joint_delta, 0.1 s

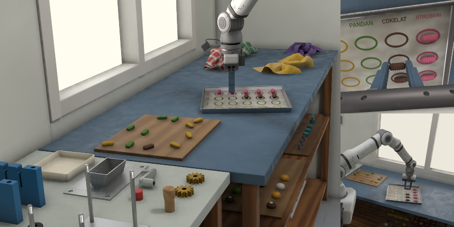R joints 56 56 79 0 45 -50, 414 -532 43, 0 1 -100, -12 -99 -1, 32. Torso joints 543. Base. Camera 609 1238 490, 1 -96 -29, -100 0 -5

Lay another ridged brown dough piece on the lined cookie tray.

R502505498497496487499 B500500500
